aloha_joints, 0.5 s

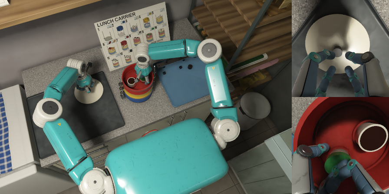R joints 114 39 -104 88 119 -70 59, 480 -94 136, 1 0 -100, 100 4 1, 58, tips 0 -37 123, -17 0 78, 0 35 123, 11 0 101. L joints 101 40 -108 66 -62 70 -50, 575 205 68, 1 -1 -100, 4 -100 1, 31, tips 0 22 123, 23 0 123, 0 -23 123, -22 0 123. Torso joints 467. Base. Camera -93 126 1156, 40 -17 -90, -38 -93 0
[1.759, 0.704, -1.877, 1.160, -1.090, 1.220, -0.875, 0.25, 0.000, 0.022, 0.123, 0.023, 0.000, 0.123, 0.000, -0.023, 0.123, -0.022, 0.000, 0.123, 1.981, 0.679, -1.812, 1.533, 2.075, -1.228, 1.033, 0.46, 0.000, -0.037, 0.123, -0.017, 0.000, 0.078, 0.000, 0.035, 0.123, 0.011, 0.000, 0.101, 0.467, 0.000, 0.000, 0.000]

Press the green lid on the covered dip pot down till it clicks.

[1.756, 0.700, -1.875, 1.147, -1.088, 1.224, -0.883, 0.25, 0.000, 0.022, 0.123, 0.023, 0.000, 0.122, 0.000, -0.022, 0.124, -0.022, 0.000, 0.123, 1.954, 0.664, -1.821, 1.529, 2.058, -1.207, 1.037, 0.46, 0.000, -0.038, 0.123, -0.017, 0.000, 0.078, 0.000, 0.035, 0.123, 0.012, 0.000, 0.101, 0.467, 0.000, 0.000, 0.000]
